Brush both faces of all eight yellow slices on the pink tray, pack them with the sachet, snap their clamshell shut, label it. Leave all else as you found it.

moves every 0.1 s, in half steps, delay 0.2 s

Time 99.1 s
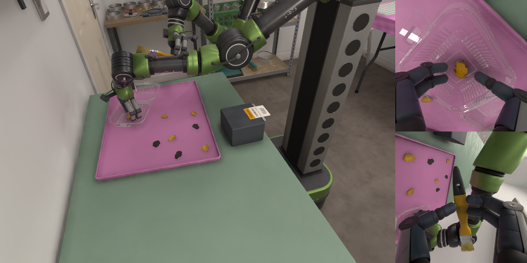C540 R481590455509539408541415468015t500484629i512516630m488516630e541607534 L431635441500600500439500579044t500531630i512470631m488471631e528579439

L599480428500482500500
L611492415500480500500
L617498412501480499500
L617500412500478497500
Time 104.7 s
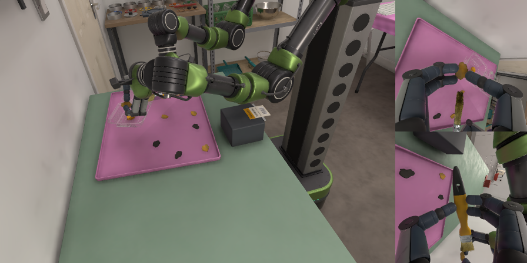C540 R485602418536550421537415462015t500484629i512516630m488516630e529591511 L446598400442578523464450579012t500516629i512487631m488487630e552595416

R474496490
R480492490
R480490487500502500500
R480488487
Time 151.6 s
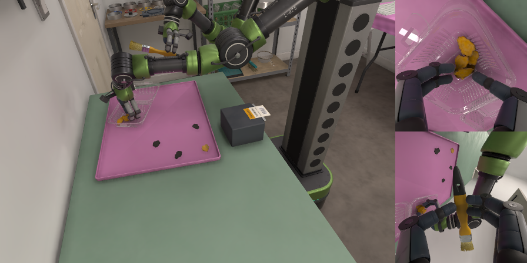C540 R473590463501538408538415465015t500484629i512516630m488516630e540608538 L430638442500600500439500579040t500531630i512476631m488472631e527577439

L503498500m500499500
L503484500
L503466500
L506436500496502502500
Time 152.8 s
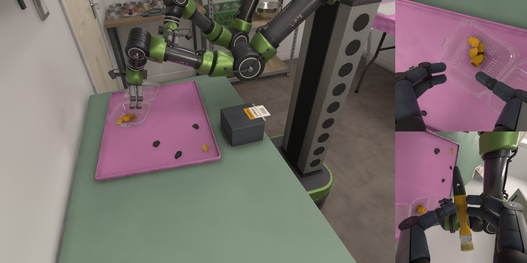C540 R473590464501538408538415465015t500484629i512516630m488516630e539608538 L439623436472591468473524593048t500533629i512468631m488468631e542594444

L568502465429582519500
L566502463428582513500
L566502460430584509500
L566502460429584503500
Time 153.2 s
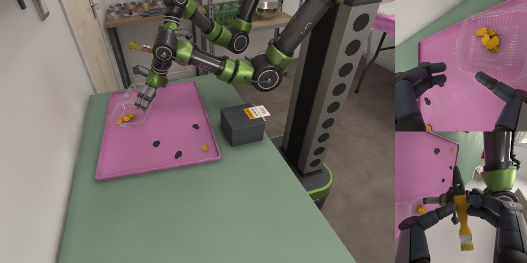C540 R473590463501538408538415465015t500484629i512516630m488516630e539608538 L449623430445570455508558581048t500533629i512468631m488468631e558605446

L565502459431586499500
L566502458433586493500
L567500456433586487500
L567500456436586482500
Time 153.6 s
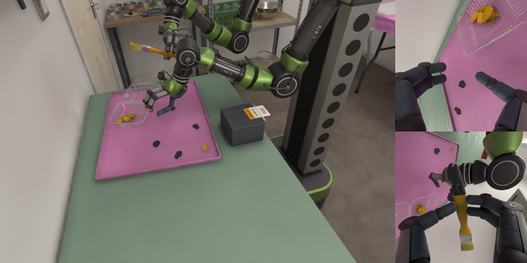C540 R473590463501538408538415465015t500484629i512516630m488516630e539608538 L458623423424554463538582543048t500533629i512468631m488468631e573612445

L567500456435586476500
L565498456438584470500
L566498458439584466500
Ri500488493m500491496 L566498455442582460500
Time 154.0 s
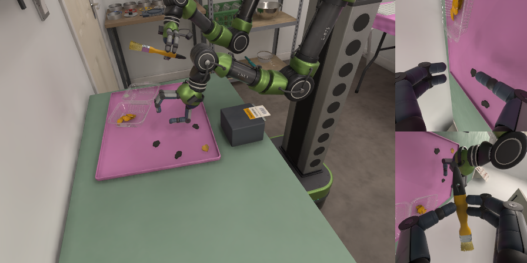C540 R473590463501538408538415465015t500484629i512516630m488516630e539608538 L468623416417553482555583490048t500533629i512468631m488468631e582614444

L566498455444582454500
L566496455445580447500
L566496455449580443500
L566496455452578437500
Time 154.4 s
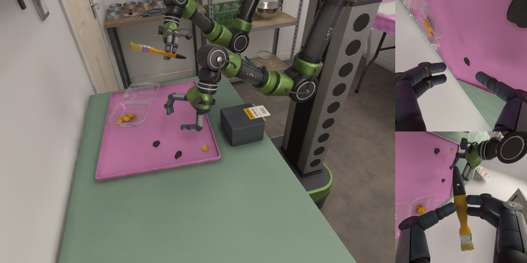C540 R473590463501538408538415465015t500484629i512516630m488516630e539608538 L479623410427569499556558441048t500533629i512468631m488468631e583614442

L566496455456574433500
L565496453460572425500
L565500456466568422500
L558516461473560426500
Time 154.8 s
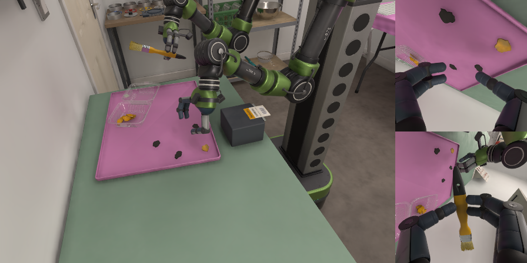C540 R473590463501538408538415465015t500484629i512516630m488516630e539608538 L490623402457590504539522411048t500533629i512468631m488468631e577613440

L550536467479548434500
L534560477489530452500
L519572488497512470500
L510560495
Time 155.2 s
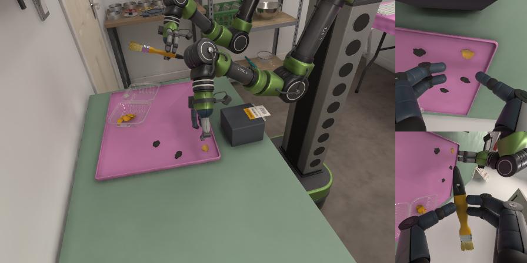C540 R473590463501538408538415465015t500484629i512516630m488516630e539608538 L498628396493600499515501401048t500533629i512468631m488468631e573611438

hold
hold
hold
hold
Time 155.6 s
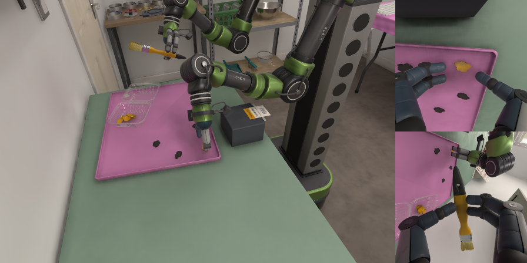C540 R473590463501538408538415465015t500484629i512516630m488516630e539608538 L500636396500600500514500401048t500533629i512468631m488468631e574612439

hold
L501522499500506500500t500495500i500505500m500505500
L500540497500512500500
L501540496t500495500i500505500m500505500
L501526499t500495500i500505500m500505500
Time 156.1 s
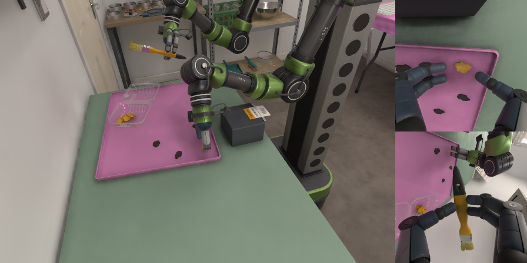C540 R473590463501538408538415465015t500484629i512516630m488516630e539608538 L499639395500600500512500401042t500530629i512471631m488471631e575612439

L503510500t500495500i500505500m500505500
Li500505500m500505500
Lt500496501i500505500m500505500
Lt500496501i500505500m500505500
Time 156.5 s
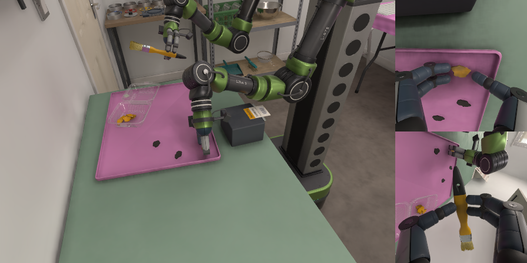C540 R473589463501538408538415465015t500484629i512516630m488516630e539608538 L499641395499600499509499400032t500525628i512476630m488477631e576612439

Li500505500m500505500
Lt500497501i500505500m500505500
Lt500501501i500500501m500505500
Li500499500m500505500
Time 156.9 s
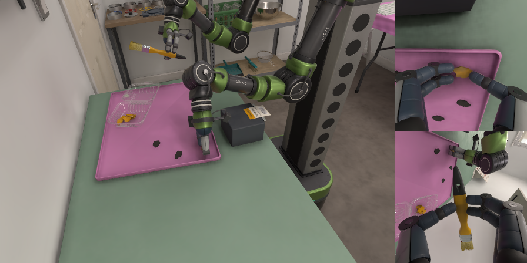C540 R473590463501538408538415465015t500484629i512516630m488516630e539608538 L499641395499600499509499400023t500521628i512481630m488482631e576612439

Lm500505500
L503508503501500499500m500505500
Lm500505500
L503506503i500501500m500500499
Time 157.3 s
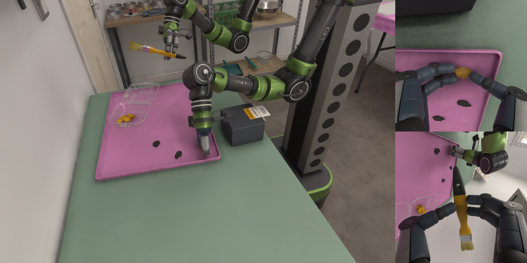C540 R473590463501538408538415465015t500484629i512516630m488516630e539608538 L499641395500600499509499400021t500522628i512481630m488487631e576612439

L503496503t500498500i500503499m500501499
L501484501503498503500
L493460502511488515500t500497500
L485438502518474533500t500497499m500502499
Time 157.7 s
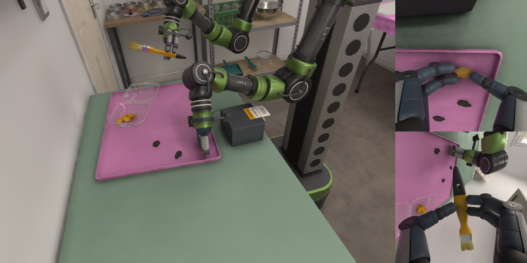C540 R473590463501538408538415465015t500484629i512516630m488516630e539608538 L499641395500600500509500400020t500522628i512482630m488488630e576612439

L473436503528458550500t500496498i500503499
L466446504537444564500t500495498m500503499
L462458503543436569500
L459464503548430569500t500497499i500502500
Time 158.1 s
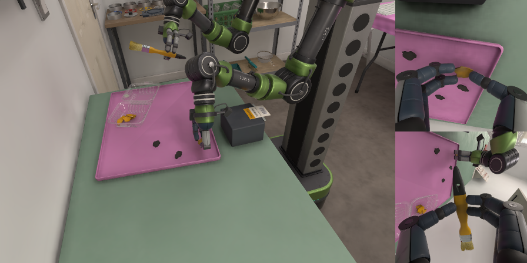C540 R473589463501538408538415465015t500484629i512516630m488516630e539608538 L495632396476597510526516405019t500521628i512482630m488488630e576612437

L458466505552428564500
L456466506556426560500
L456468506559424554500
L456466506563422550500
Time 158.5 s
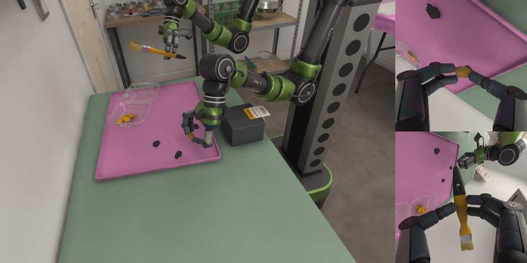C540 R473590463501538408538415465015t500484629i512516630m488516630e539608538 L487626396439577517547553429019t500521628i512482630m488488631e581613436

L455468508567422542500
L455468508571422538500
L455468508574422532500
L455468508576422526500
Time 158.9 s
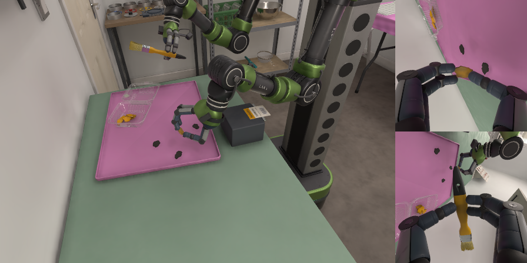C540 R473590463501538408538415465015t500484629i512516630m488516630e539608538 L479621397416554508550583475019t500521628i512482630m488488631e584614437

L454466509579424521500
L452466508581426515500
L452466508584430509500
L452466508588432505500
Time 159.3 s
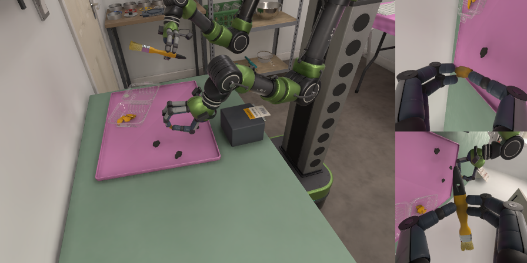C540 R473590463501538408538415465015t500484629i512516630m488516630e539608538 L471615398410542490537587531019t500521628i512482630m488488631e583614437

L452466508591434499500
L454464509592438495500
L452464508594440489500
R503500494 L454462506596444485500
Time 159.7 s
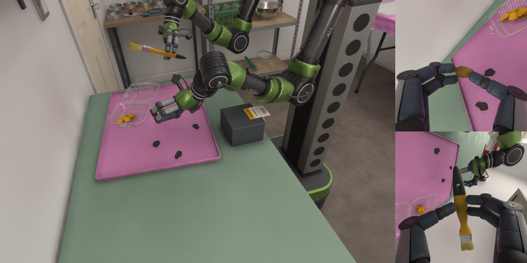C540 R473590463501538408538415465015t500484629i512516630m488516630e539608538 L463610398415549479516561578019t500521628i512482630m488488631e576611433

R514510458504492496500 L452462505597448480500
R526522415508482491500 L452462505598454476500
R536530381514476488500 L452464502599458472500
R540534365515472487500 L450464501601462470500
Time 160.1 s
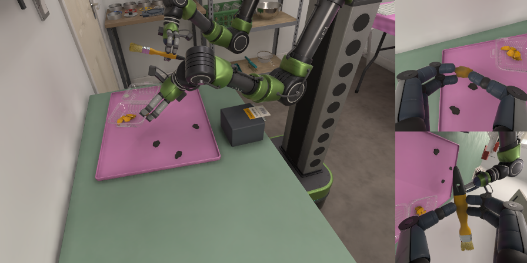C540 R474591458505540408538414465015t500484629i512516630m488516630e538607535 L455605399426566486492513599019t500521628i512482630m488488631e565606427

R541536361515472487500 L452464499601468467500
R541536361515472487500 L456464500595472468500
R541536361515472487500 L469472501571480476500
R541532369515472487500
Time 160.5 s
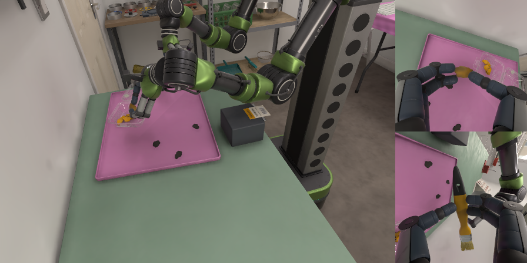C540 R481597436522546414537414464015t500484629i512516630m488516630e534601523 L448600400439578513471463588019t500521628i512482630m488488631e554597418

R533522405511480491500
R520512448
R509504481501496499500 L502496504
hold
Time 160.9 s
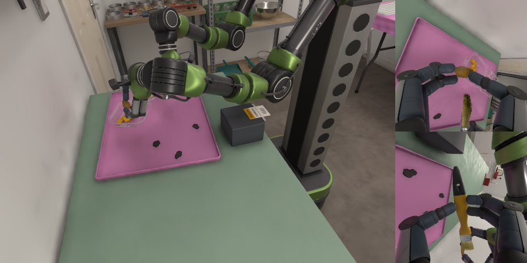C540 R486602419535550421536415462015t500484629i512516630m488516630e531593512 L445598400443579524464450579019t500521628i512482630m488488631e552594416

hold
hold
R474490493500500500500
R451484485501500499500
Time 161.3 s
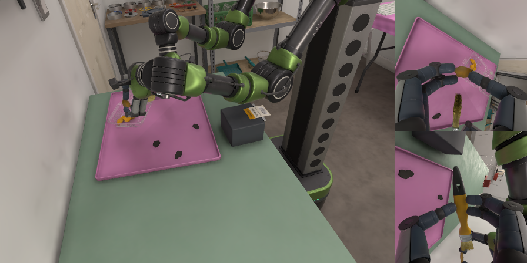C540 R486602419536550421536415463015t500484629i512516630m488516630e531593512 L445598400443579524464450579019t500521628i512482630m488488631e552594416

R446486485
R456494489
R470496491
R478492491
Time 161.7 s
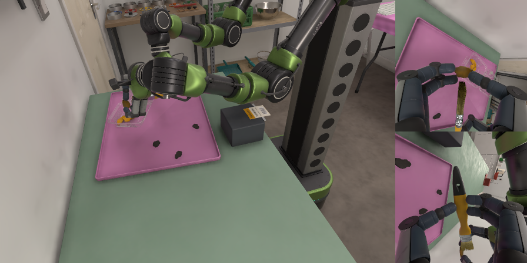C540 R479601416536550421536415462015t500484629i512516630m488516630e525587509 L445598400443579524464450579019t500521628i512482630m488488631e552594416

R481488488
R483490489
R494496497
R506502508
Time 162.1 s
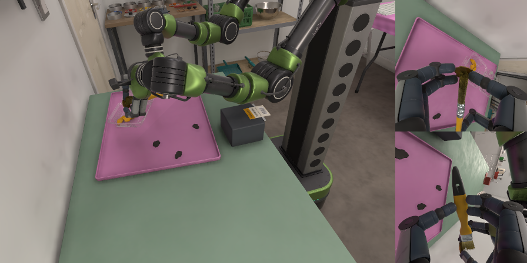C540 R476600414536550421536415462015t500484629i512516630m488516630e523583507 L445598400443578524464450579019t500521628i512482630m488488631e552595416

R518506516
R522506517
R510502509
R497496497
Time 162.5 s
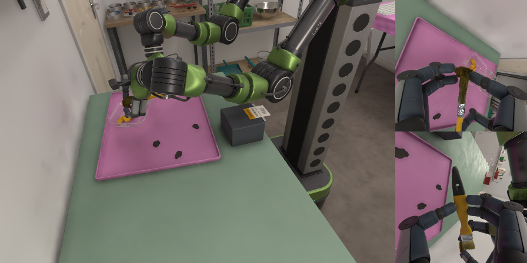C540 R477600415536550421536415462015t500484629i512516630m488516630e524585508 L445598400443579524464450579019t500521628i512482630m488488631e552595416

R485490489
R482488487
R493494496
R506500508
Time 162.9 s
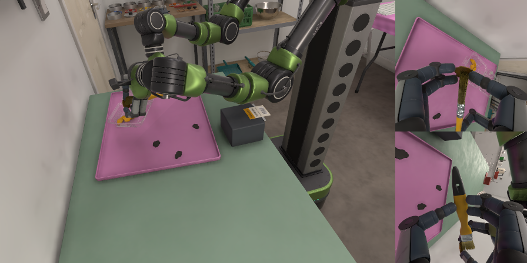C540 R476600414536550421536415462015t500484629i512516630m488516630e523583507 L445598400443579524464450579019t500521628i512482630m488488631e552594416

R518506516
R521508519
R510502509
R499496499
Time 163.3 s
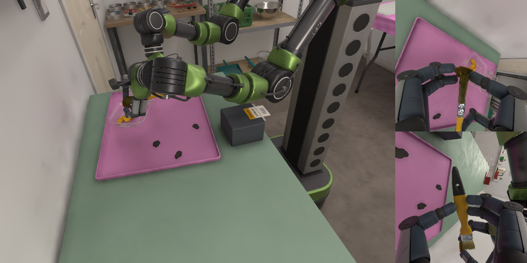C540 R477600415536550421536415462015t500484629i512516630m488516630e524585508 L445598400443579524464450579019t500521628i512482630m488488631e552595416

R485490489
R482488487 Lt500498500i500501500m500504497
R491494495
R503500506
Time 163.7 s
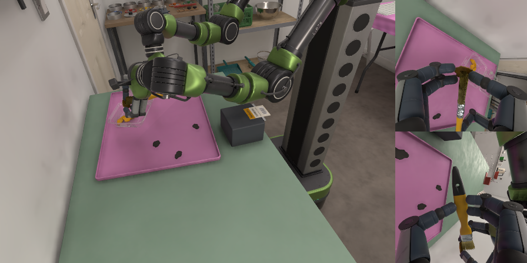C540 R476600414536550421536415462015t500484629i512516630m488516630e523583507 L445598400443579524464450579019t500521628i512482630m488488631e552594416

R515504514 Lt500498499
R519506518
R522506517
R523510519
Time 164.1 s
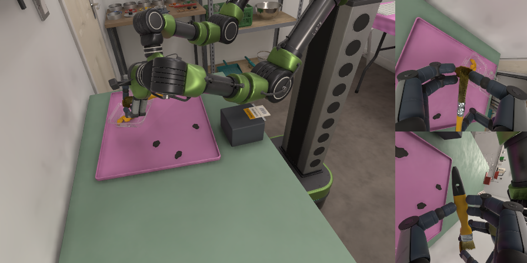C540 R476600415536550421536415462015t500484629i512516630m488516630e524584508 L445598400443579524464450579019t500521629i512482630m488488631e552595416

R539510525
R548514533499498501500
R528534537493492513500
R493558537488484525500
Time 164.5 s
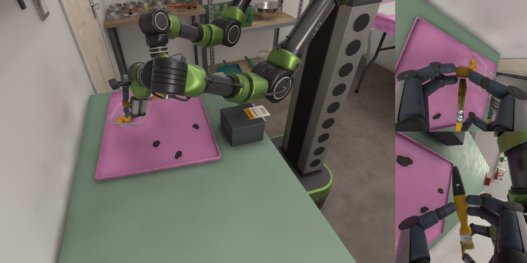C540 R481602418536550421536415462015t500484629i512516630m488516630e527590511 L445598400443579524464450579019t500521629i512482630m488488631e552595416

R462578536484478535500
R446588535483474539500
R441590535482474540500
R442584531482476540500
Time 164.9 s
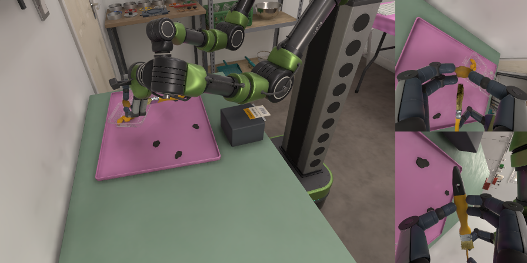C540 R478612423536550421552419473015t500484629i512516630m488516630e530595516 L445598400443579524464450579019t500521629i512482630m488488631e552594416

R439548507486482530500
R441508481
R456480471
R473474476
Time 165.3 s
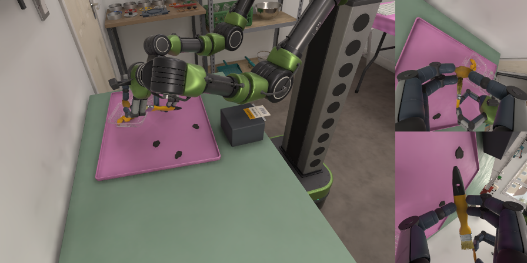C540 R468622425537550422568428486015t500484629i512516630m488516630e528595519 L445598400443579524464450579019t500521629i512482630m488488631e552595416

R484478482
R485482486
R484484488
R484488488
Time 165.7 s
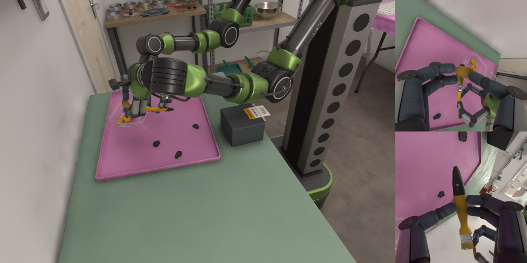C540 R464619421537550421569429487015t500484629i512516630m488516630e524590515 L445598400443578524464450579019t500521629i512482630m488488631e552595416

R495494493
R510502504
R520508510
R523510513
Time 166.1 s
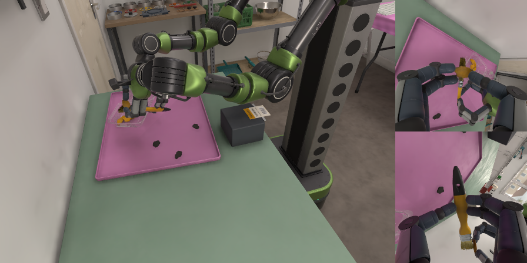C540 R463618420537550421569428486015t500484629i512516630m488516630e523588514 L445598400443579524464450579019t500521629i512482630m488488631e552595416

R513504507
R497496497t500511495i500489494m500490495
R485492489
R482490487
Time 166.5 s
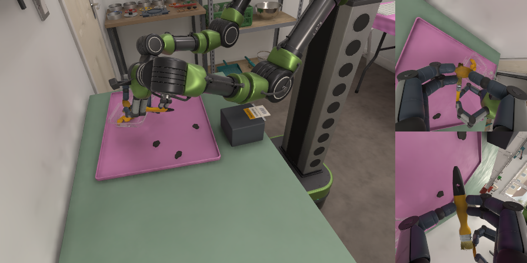C540 R465619420536550421569429486015t500484629i512516630m488516630e524590515 L445598400443578524464450579019t500521629i512482630m488488631e552595416

R494494495
R510502504
R520506510
R523508513
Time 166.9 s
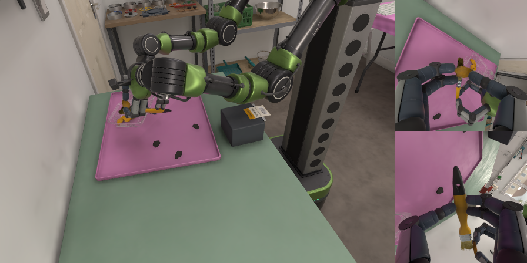C540 R463619419537550421569428486015t500483629i512516630m488515630e523588514 L445598400443579524464450579019t500521629i512482630m488488631e552595416

R512504505
R497498497
R485492489
R481490488
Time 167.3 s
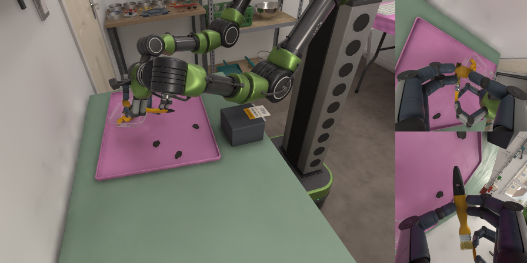C540 R465620420536550421569429486015t500483629i512516630m488515630e525590515 L445598400443579524464450579019t500521629i512482630m488488631e552595416

R490492496
R503496508
R513500518
R518502522
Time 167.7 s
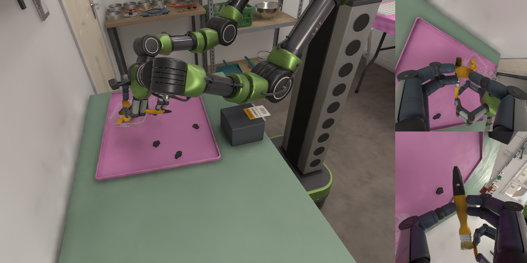C540 R463619418537550421569428486015t500483629i512516630m488515630e523588513 L445598400443579524464450579019t500521629i512482630m488488631e552595416

R521504522
R522506523
R527516533
R534526542
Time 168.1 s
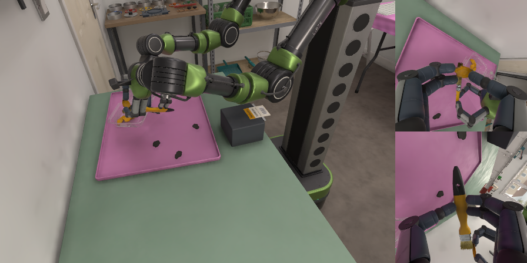C540 R466620421536550421569429486015t500483629i512516630m488515630e526592516 L445598400443579524464450579019t500521629i512482630m488488631e552595416

R528522537
R519514523
hold
hold
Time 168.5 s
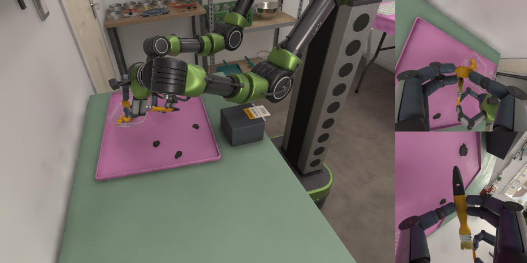C540 R470623427536550421569429486015t500483629i512516630m488515630e530597520 L445598400443579524464450579019t500521629i512482630m488488631e552595416

hold
hold
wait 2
R502498504
R502498504
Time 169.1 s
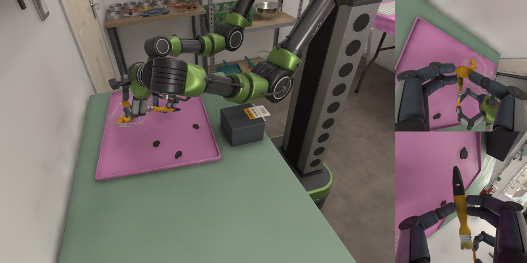C540 R470624427536550421569429486015t500483629i512516630m488515630e530597520 L445598400443579524464450579019t500521629i512482630m488488631e552595416

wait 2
R513464531497512494500
R525432558497524489500 L500502508499500499500
R533406582494534483500 L489518539494498486500
R538396589494538480500 L476536573489496471500
R538392592492538479500 L465552601484492458500
